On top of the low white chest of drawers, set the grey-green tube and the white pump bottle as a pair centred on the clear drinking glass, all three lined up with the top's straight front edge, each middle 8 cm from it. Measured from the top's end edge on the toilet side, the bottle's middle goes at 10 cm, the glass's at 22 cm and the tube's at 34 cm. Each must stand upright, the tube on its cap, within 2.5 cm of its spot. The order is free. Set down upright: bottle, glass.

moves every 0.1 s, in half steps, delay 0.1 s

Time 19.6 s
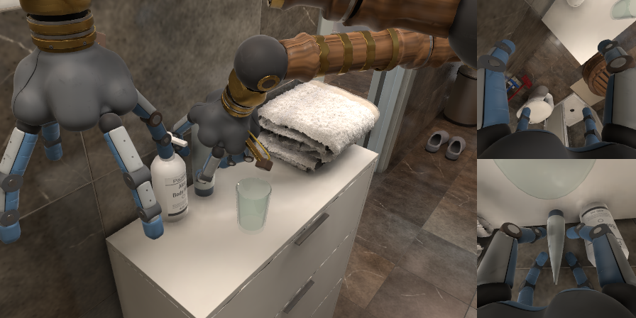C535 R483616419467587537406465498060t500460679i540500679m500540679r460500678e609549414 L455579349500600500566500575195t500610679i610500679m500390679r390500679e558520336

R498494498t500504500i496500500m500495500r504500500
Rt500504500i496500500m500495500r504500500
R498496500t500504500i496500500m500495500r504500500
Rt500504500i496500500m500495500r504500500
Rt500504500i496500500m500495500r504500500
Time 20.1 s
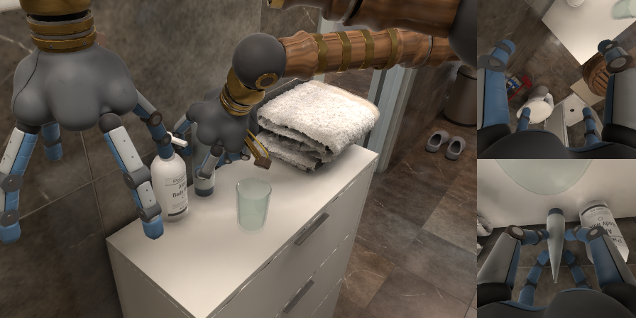C535 R483615420467587537406465498046t500467679i534500679m500533679r465500678e609548413 L455579349500600500566500575195t500610679i610500679m500390679r390500679e558520336

Rt500499500i495500500m500495500r504500500
Ri495500500m500495500r504500500
Ri495500500m500495500r504500500
Ri501500500m500494500r504500500
Rm500499500r501500500
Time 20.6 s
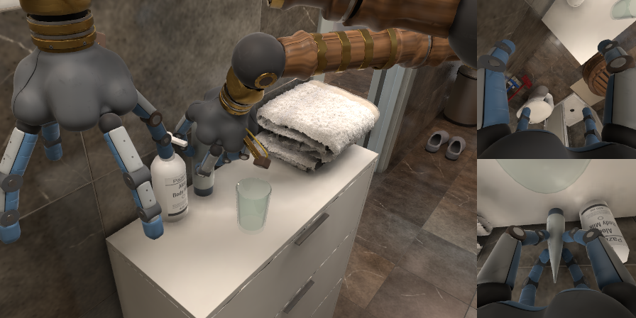C535 R483615420467587537406465498039t500467679i528500679m500526679r471500679e609548413 L455579349500600500566500575195t500610679i610500679m500390679r390500679e558520336

Rt500504499i494500498m500494497r505500498
Rt500508497i487500495m500489494r510501495
R500498498t500510496i483500493m500485492r514501493
Rt500507497i488499495m500488494r511501495
Rt500505498i491499496m498492496r509501496
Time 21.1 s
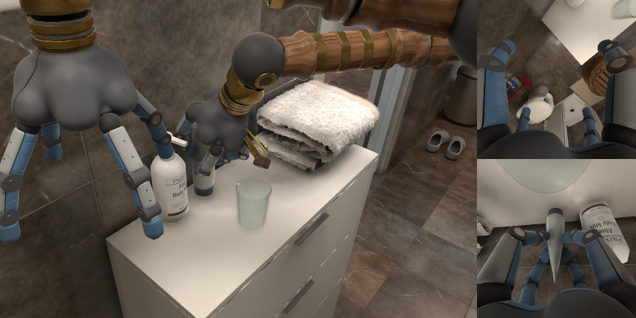C535 R483615420467587537406465498033t500469678i526501678m501523678r473499678e609548413 L455579349500600500566500575195t500610679i610500679m500390679r390500679e558520336

Ri491498496
hold
R502496496r509502496
R502488496
R504476496
R510464495t500506497i490498495m497492496
R518460493e506480508
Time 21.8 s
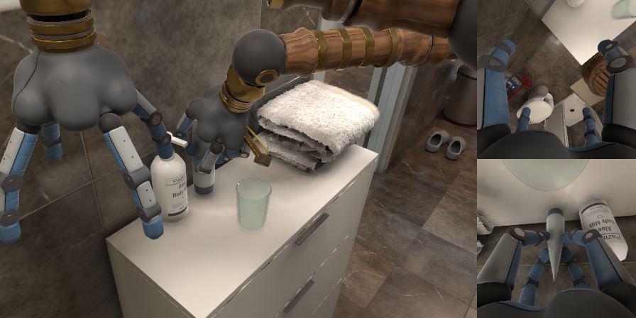C535 R483613420467587537406465498034t500469678i526501679m501522678r473499678e609547414 L455579349500600500566500575195t500610679i610500679m500390679r390500679e558520336

R537462492t500507497i488498494m496491495r511503495e521484515
R556468495t500508497i487498494m496489495r512503494e541492522
R572476494t500508496i486497493m497489494r513503493e553498525
R583482493e563502526
R591488491m496489494r513503494e573504526
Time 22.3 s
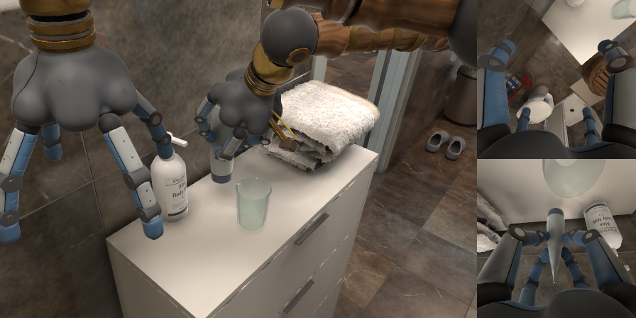C535 R495605418466586538407464498033t500469678i526501678m501522678r473499678e620544419 L455579349500600500566500575195t500610679i610500679m500390679r390500679e558520336

R597496491m496489495e579504524
R597504491
R591512491
R572522494
R552528497
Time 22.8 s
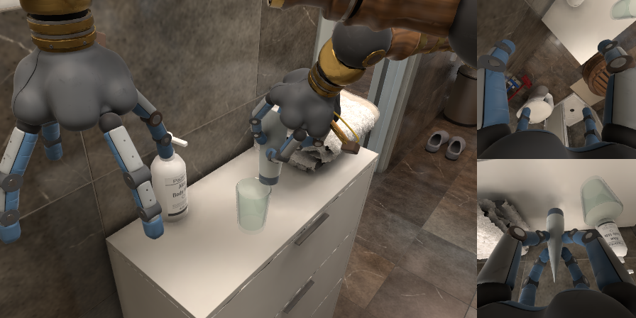C535 R520605417466586537407464498033t500469678i526501678m501522678r473499678e642546426 L455579349500600500566500575195t500610679i610500679m500390679r390500679e558520336

R530530496
R514524497e508510498
R506514496500502498500
Ri486496493m495490495r513504494
hold
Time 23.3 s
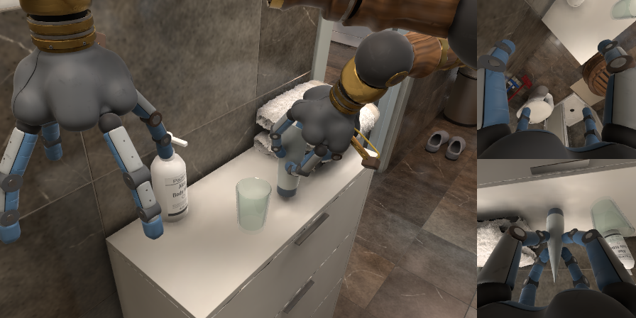C535 R528612416467587537406465499033t500469678i526501678m501522678r473499678e649550426 L455579349500600500566500575195t500610679i610500679m500390679r390500679e558520336

hold
R500506498
R500514498
R500514496
R500508496
